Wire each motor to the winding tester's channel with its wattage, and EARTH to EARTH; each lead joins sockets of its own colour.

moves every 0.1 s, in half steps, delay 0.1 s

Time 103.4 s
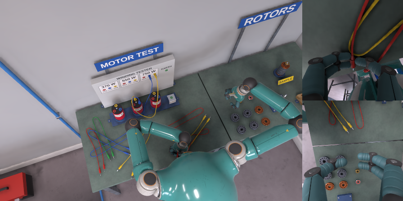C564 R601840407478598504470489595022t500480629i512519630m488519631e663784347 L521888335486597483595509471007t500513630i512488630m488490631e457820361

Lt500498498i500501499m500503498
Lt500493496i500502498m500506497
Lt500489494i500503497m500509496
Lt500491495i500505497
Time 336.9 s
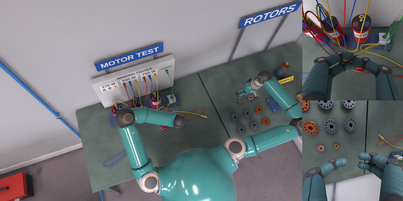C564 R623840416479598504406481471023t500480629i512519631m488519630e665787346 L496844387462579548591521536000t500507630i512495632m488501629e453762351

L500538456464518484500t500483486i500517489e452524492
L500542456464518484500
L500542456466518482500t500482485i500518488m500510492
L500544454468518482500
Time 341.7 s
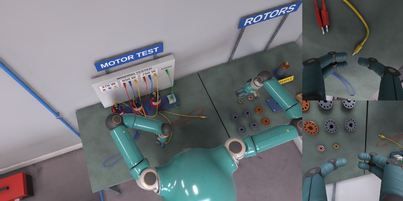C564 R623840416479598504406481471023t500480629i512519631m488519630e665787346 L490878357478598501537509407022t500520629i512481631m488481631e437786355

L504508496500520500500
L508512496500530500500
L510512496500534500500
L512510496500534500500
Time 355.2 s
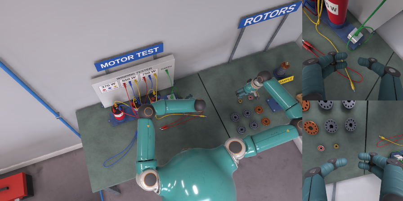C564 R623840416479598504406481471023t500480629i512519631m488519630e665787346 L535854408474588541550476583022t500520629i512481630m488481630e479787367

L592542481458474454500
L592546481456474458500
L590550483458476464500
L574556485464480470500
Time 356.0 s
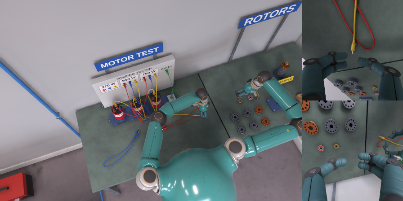C564 R623840417479598504406481471023t500480629i512519631m488519630e665787346 L568875401519597488513510599022t500520629i512481630m488481630e493814368

L500510500
hold
hold
hold
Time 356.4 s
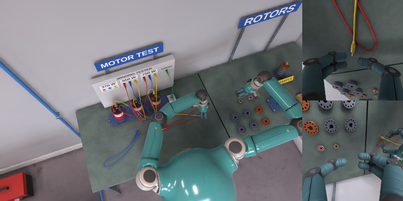C564 R623840416479598504406481471023t500480629i512519631m488519630e665787346 L569878401519597488513509599022t500520629i512481630m488481630e493816368

L494508500500502500500
L488516498
L482528498500506500500
L480536498500508500500
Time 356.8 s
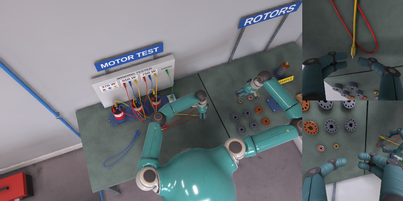C564 R623840416479598504406481471023t500480629i512519631m488519630e665787346 L567880400519597488515509598022t500520629i512481630m488481630e492817368

L486534498
L494526498
L498514494
L500504490
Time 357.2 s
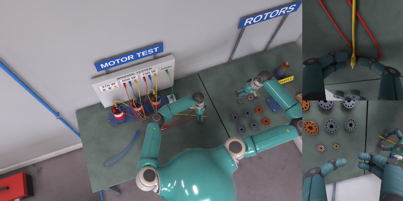C564 R623840417479598504406481471023t500480629i512519631m488519630e665787346 L565887400519597487518509598022t500520629i512481630m488481630e490821368

L498498488
L496500484
L496500484
L498500484
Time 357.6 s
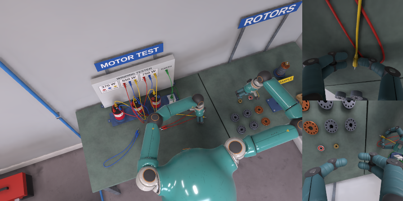C564 R623840417479598504406481471023t500480629i512519631m488519630e665787346 L564887397519597487518509598022t500520629i512481630m488481630e488821369

L498500486
L498498488
L500490494
L504480502
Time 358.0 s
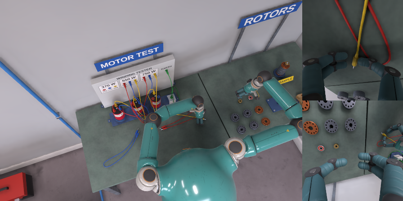C564 R623840416479598504406481471023t500480629i512519631m488519630e665787346 L564886394519597487518509598022t500520629i512481630m488481630e485821369

L510474506
L516476504
L514482502
L510488500
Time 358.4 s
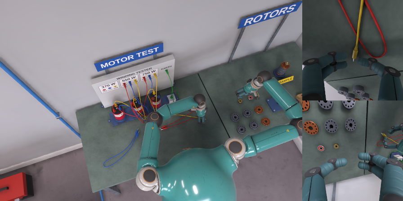C564 R623840416479598504406481471023t500480629i512519631m488519630e665787346 L566881395519597487518509598022t500520629i512481630m488481630e488818369

L504494500
L502498500
hold
hold
L496504500502504500500
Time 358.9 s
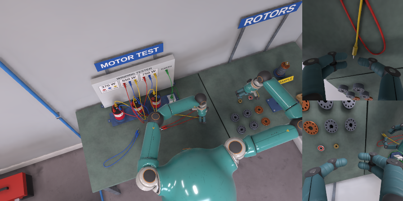C564 R623840417479598504406481471023t500480629i512519631m488519630e665787346 L567880395519597487518509598022t500520629i512481630m488481630e489817369

L490508500502510500500
L482512500500512500500
L478514500500514498500
L482518500500512498500
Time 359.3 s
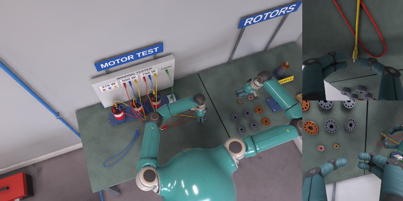C564 R623840416479598504406481471023t500480629i512519631m488519630e665787346 L564882395518597487525509597022t500520629i512481630m488481630e487818369

L492524500
L500526500
L506524498
L506516498
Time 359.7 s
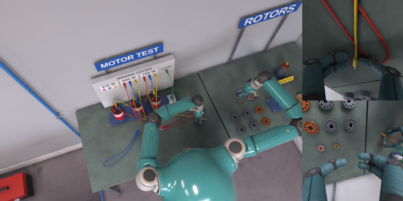C564 R623840417479598504406481471023t500480629i512519631m488519630e665787346 L563887395518597486528508595022t500520629i512481630m488481630e485821369

L504510498
Lt500501501
L500508496i500500501
L500506496
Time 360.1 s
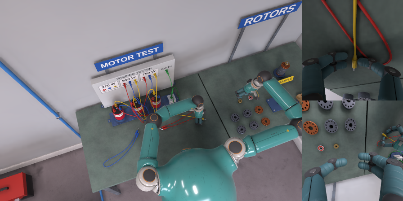C564 R622840416479598504406481471023t500480629i512519631m488519630e665787346 L563888395518597486528508596021t500519628i512481630m488481630e486822369

hold
L498504496t500501502
Li500499502
L500506498t500495501i500504501m500505501
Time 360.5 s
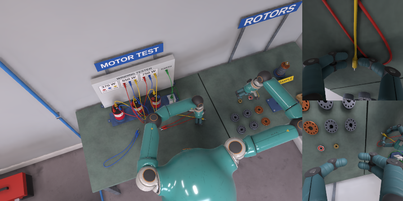C564 R623840416479598504406481471023t500480629i512519631m488519630e665787346 L563888394518597487528508596022t500520629i512481630m488481630e486822369

L500506498t500495500i500505500m500505500
L498504498t500495500i500505500m500505500
Lt500496500i500505500m500505500
Li500505500m500505500
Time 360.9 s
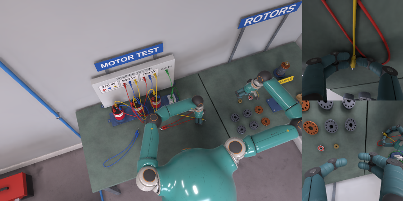C564 R623840416479598504406481471023t500480629i512519631m488519630e665787346 L563888394518597486528508596012t500516630i512486630m488486631e486822369

L500506500t500497500i500505500m500505500
L500504500t500496500i500504501m500505500
Lt500501500i500504501m500500499
Lt500498499i500501500m500502499
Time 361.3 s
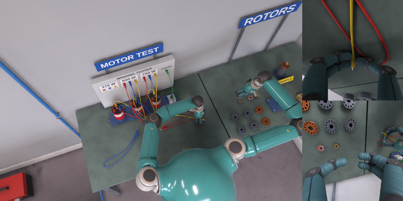C564 R623840416479598504406481471023t500480629i512519631m488519630e665787346 L563888394518597486528508596006t500514630i512491630m488490631e486822369

Lt500494496i500504498m500506497
Lt500491495i500506497m500508496
Lt500491495i500506497m500508496
Li500506497
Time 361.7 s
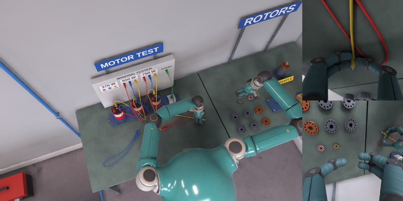C564 R623840416479598504406481471023t500480629i512519631m488519630e665787346 L563888394518597486528508595005t500513629i512492630m488490631e486822369

hold
Lt500491495
Lm500509496
hold
L498502500t500486491i500511494m500513493
L498498500t500479485i500516490m500519488
L498490500t500479484
L498476500t500479484
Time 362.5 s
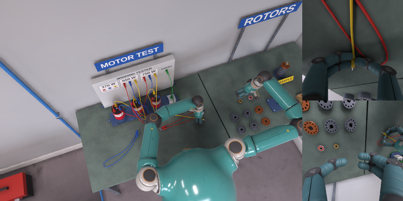C564 R623840416479598504406481471023t500480629i512519631m488519630e665787346 L563888394518597486528508595004t500513629i512493629m488490631e486822369

L494464498500498502500t500482487i500513492m500517490
L484456498500492502500t500484488i500512493m500516491
L468450500500484502500
L448446499500478502500t500483488
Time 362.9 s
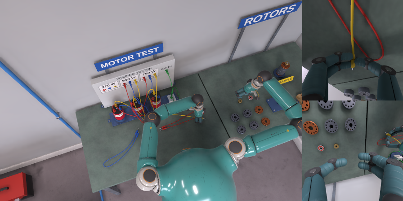C564 R623840416479598504406481471023t500480629i512519631m488519630e665787346 L560880394518598487524509597004t500512630i512493630m488490631e481816370

L432440497500470502500
L420432497500462502500
L412426497500456502500t500482487i500513492m500517490
L408424497500452502500t500480486i500515491m500518489
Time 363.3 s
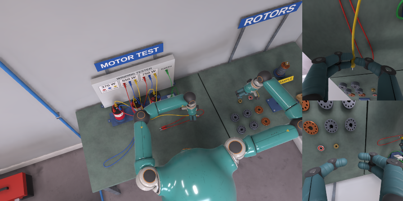C564 R623840417479598504406480471023t500480629i512519631m488519630e665787346 L545866394519598492499508600004t500512630i512493630m488490631e462807368

L408426497498450502500t500479483i500516489m500520487
L408426497498448500500t500478482i500517489m500521486
L406428499498446498500
L404434499498444498500t500479483i500516489m500520487
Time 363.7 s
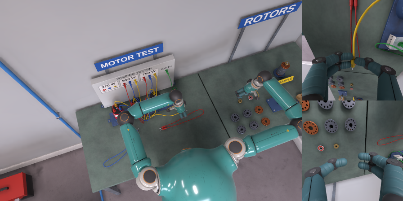C564 R623840417478598504406480471023t500480629i512519631m488519630e665787346 L527851393521598499467508594004t500512630i512493630m488490631e447799363

L402440503498444498500t500478483
L398442507498444496500t500481486i500514491m500518489
L396450509498444494500t500483488i500512493m500516491
L394456511498446492500
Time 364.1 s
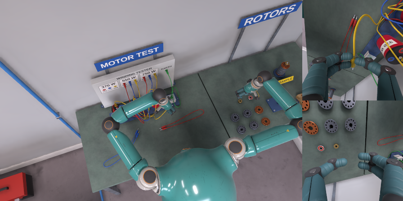C564 R623840416478598504406480471023t500480629i512519631m488519630e665787346 L506838394522597507431510572004t500512630i512493630m488490631e429792351

L392464515496446492500
L388468519496446492500e447486431
L388476521498448490500
L388482523498448490500
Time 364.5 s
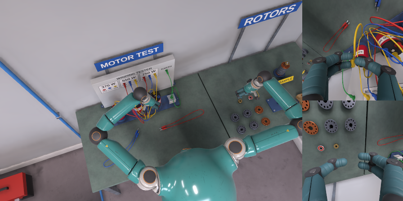C564 R623840416479598504406481471023t500480629i512519631m488519630e665787346 L482829397524596515409517537004t500513630i512493630m488490632e416789337

L386488525496450490500
L384490527496452488500
L386490529498454488500
L386492529498458488500
